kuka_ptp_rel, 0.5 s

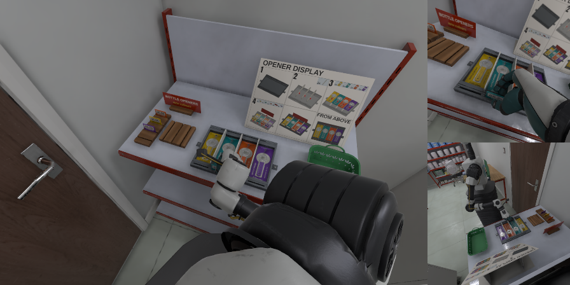R joints -28 18 123 -20 -70 93, 307 -364 893, 34 12 -93, 33 -94 0, 19, tips 15 30 124, 23 64 125, 6 63 125, -10 41 63, -22 39 57. Torso joints 446. Base. Head -46 51. Camera 42 -59 1543, 43 -45 -78, -72 -69 0

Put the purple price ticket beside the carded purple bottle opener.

PTP_REL {A1 4.24, A2 0.09, A3 2.55, A4 0.82, A5 -4.59, A6 -2.42}
GRIP(18.2)
SET_index({index_x 0.4, index_y 0.2, index_z 1.0})
SET_ring({ring_x 0.1, ring_y -0.6, ring_z 1.5})
SET_little({little_x -0.1, little_y 0.1, little_z 1.1})
